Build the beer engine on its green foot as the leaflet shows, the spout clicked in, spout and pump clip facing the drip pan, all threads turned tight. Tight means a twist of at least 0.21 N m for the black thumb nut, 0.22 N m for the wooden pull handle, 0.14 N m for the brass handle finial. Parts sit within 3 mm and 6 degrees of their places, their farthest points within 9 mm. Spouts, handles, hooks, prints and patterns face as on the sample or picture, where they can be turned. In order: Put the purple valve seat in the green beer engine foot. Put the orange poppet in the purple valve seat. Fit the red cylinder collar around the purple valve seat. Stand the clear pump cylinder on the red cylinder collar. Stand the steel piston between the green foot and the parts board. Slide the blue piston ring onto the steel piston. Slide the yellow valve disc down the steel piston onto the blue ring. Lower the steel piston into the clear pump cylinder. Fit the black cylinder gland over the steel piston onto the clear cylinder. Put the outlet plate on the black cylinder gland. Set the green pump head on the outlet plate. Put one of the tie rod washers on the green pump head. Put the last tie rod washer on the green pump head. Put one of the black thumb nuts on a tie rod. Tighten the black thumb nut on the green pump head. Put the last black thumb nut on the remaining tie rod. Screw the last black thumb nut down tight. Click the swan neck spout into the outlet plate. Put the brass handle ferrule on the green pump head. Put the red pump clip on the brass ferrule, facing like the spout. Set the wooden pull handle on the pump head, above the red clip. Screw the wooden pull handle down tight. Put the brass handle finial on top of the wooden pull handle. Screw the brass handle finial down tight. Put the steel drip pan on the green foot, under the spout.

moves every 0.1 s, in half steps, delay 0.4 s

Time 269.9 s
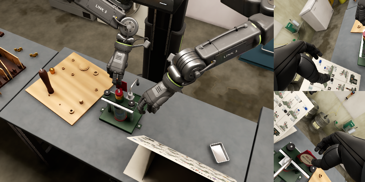C554 R487678396494600497468495405022t513522604i520557606m505557605r492534555l482533549e436602450 L516665357500600500592500540050t512492604i520430606m505429605r492466556l482467550e603603397

R372530547503456497500e409542635
R372530547503456497500e423554635
R370530547503454499500e443548625
R370530547503454499500e460542611
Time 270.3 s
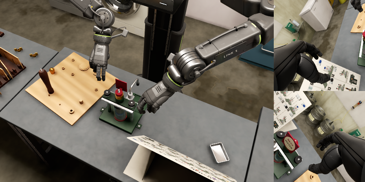C554 R470676402495600497489496401048t513509604i520569606m505570605r492534556l482533550e419599466 L516665357500600500592500540050t512492604i520430606m505429605r492466556l482467550e603603397

R370528545500454500500e471550596
R371528543500454500500e480562582
R370528545500454500500
R372530545503452499500
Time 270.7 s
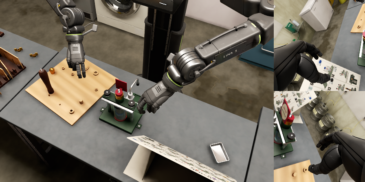C554 R447682409498600498516498401049t513509604i520570606m505570605r492534556l483533550e405606490 L516665357500600500592500540050t512492604i520430606m505429605r492466556l482467550e603603397

R377526545501452498500
R384526541501454498500
R407528533500462500500
R436530524500474500500
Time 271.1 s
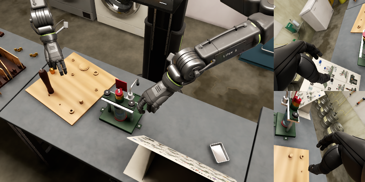C554 R425687417499600499542499409049t513508604i520570606m505570605r492534556l483533550e401616506 L516665357500600500592500540050t512492604i520430606m505429605r492466556l482467550e603603397

R466522514499484502500
hold
hold
hold
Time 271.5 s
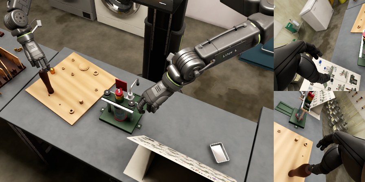C554 R404692424501600500564499423049t513508604i520570606m505570605r492534556l483533550e400623509 L516665357500600500592500540050t512492604i520430606m505429605r492466556l482467550e603603397

R502500501
hold
hold
R504518501
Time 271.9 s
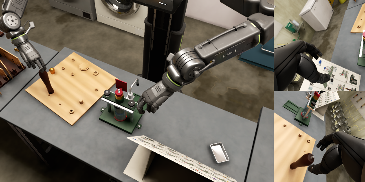C554 R399695425500600499569499428049t513508604i520570606m505570605r492534556l483533550e401625507 L516665357500600500592500540050t512492604i520430606m505429605r492466556l482467550e603603397

R504538501e503510484
R504556501
R502562501
R502554501
R502538501
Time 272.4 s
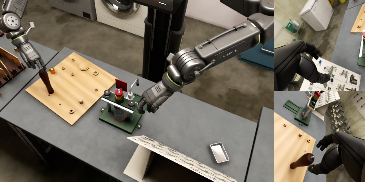C554 R399697425500600500569500428049t513508604i520570606m505570605r492534556l483533550e401626506 L516665357500600500592500540050t512492604i520430606m505429605r492466556l482467550e603603397

R501520503
hold
hold
Rt500504500i500498500m500497500
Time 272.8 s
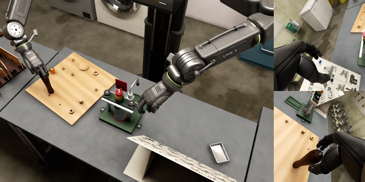C554 R399707425500600500569500428049t513508604i520570606m505570605r492534556l483533550e402630503 L516665357500600500592500540050t512492604i520430606m505429605r492466556l482467550e603602397

Rt500506500i500496500m500495500
Rt500506500i500496500m500495500
Rt500505500i500495500m500495500
Rt500504500i500495500m500495500
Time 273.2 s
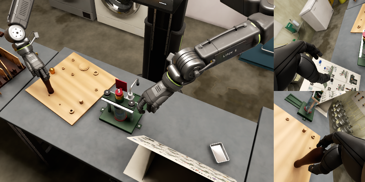C554 R399709425500600500569500428048t513509604i520569606m505570605r492534556l483533550e402631503 L516665357500600500592500540050t512492604i520430606m505429605r492466556l482467550e603602397

Rt500503500i500494500m500495500
Rt500503500i500494500m500495500
Rt500499500i500499500m500495500
Rt500508499i499496499m500497499r500500499l500500499
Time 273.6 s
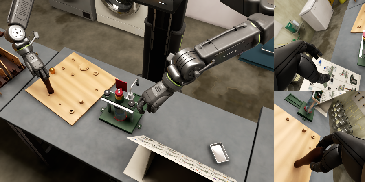C554 R399709425500600500569500428036t513515604i520564606m505564605r492534556l483533550e402631503 L516665357500600500592500540050t512492604i520430606m505429605r492466556l482467550e603602397

Rt501517497i499492498m500495498r500500497l500500498
R502496501t502525493i499489497m500492496
R504488501t502523493m500491496l501500498
R504474499t502523493i499487496m500489496r500500498l501500498
